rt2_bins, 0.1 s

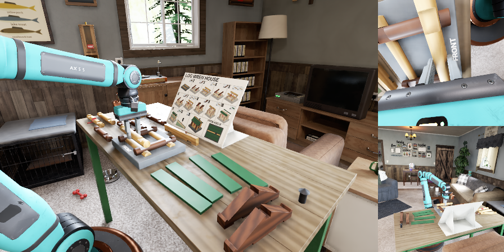R 374 100 82, -1 0 -100, -100 0 1, 28. Camera 77 -614 405, 59 72 -37, 77 -64 -2

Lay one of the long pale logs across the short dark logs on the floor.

0 128 128 126 128 128 128 196
